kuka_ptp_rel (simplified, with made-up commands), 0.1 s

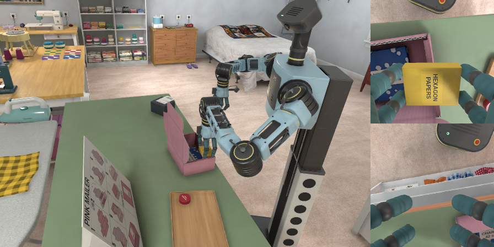R joints 52 64 -60 139 76 -99 -36, 327 -199 1029, 0 0 -100, -26 96 0, 37, tips 18 -27 111, 19 27 111, -19 26 111, -19 -26 111. L joints 48 42 -62 121 63 -103 -1, 377 134 984, -1 0 -100, -35 94 1, 59, tips 19 37 131, 19 -38 131, -19 -38 131, -19 38 131. Torso joints 799. Base. Camera 369 1104 1655, 10 -87 -49, -99 -13 4

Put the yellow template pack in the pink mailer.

L: PTP_REL {A1 1.58, A2 -4.86, A3 -0.80, A4 -6.16, A5 -1.12, A6 0.37, A7 -0.05}
L: GRIP(44.0)
